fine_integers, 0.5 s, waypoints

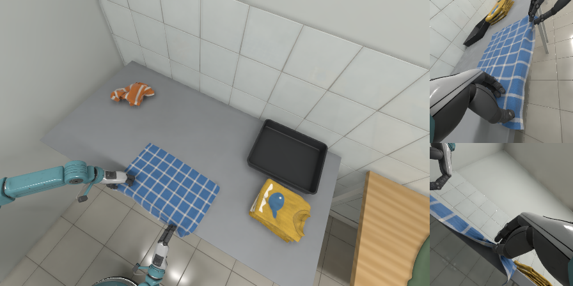R 588 -139 794, 90 8 -42, 42 4 91, 5, tips 15 37 124, 21 57 126, 4 57 125. L 643 153 797, -5 5 -100, -70 71 7, 42, tips 15 -18 125, 21 -75 125, 4 -75 125. Base. Camera 576 -272 1692, 45 15 -88, 45 -89 7
58847,-13857,79398,14637,15973,10185,488,1517,3722,12438,2116,5748,12557,418,5672,12519,64292,15347,79693,11853,-28785,-1000,4242,1543,-1777,12456,2106,-7495,12542,437,-7544,12509,0,0,0

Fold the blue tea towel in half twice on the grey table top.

59294,-13856,79398,14640,15982,10181,648,1524,3631,12445,2115,5695,12542,413,5749,12494,64172,15527,79129,11866,-28725,-1179,4324,1481,-1838,12477,2105,-7591,12541,466,-7552,12521,-34,-12,0
